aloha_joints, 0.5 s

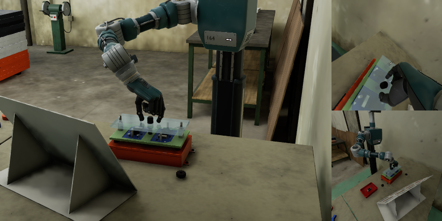R joints 74 35 -79 77 110 -71 -66, 564 -49 127, 1 0 -100, -19 98 -1, 26, tips 14 18 124, 15 75 125, 7 43 74, -9 40 65, -21 39 59. Torso joints 728. Base. Camera 1604 543 624, -83 -43 -37, -46 89 0
[1.300, 0.606, -1.380, 1.351, 1.914, -1.244, -1.144, 0.27, 0.014, 0.018, 0.124, 0.015, 0.075, 0.125, 0.007, 0.043, 0.074, -0.009, 0.040, 0.065, -0.021, 0.039, 0.059, 0.728, 0.000, 0.000, 0.000]

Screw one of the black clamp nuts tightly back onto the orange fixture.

[1.346, 0.602, -1.400, 1.361, 1.928, -1.227, -1.078, 0.27, 0.015, 0.018, 0.124, 0.015, 0.075, 0.125, 0.007, 0.043, 0.074, -0.009, 0.040, 0.066, -0.021, 0.039, 0.059, 0.727, 0.000, 0.000, 0.000]
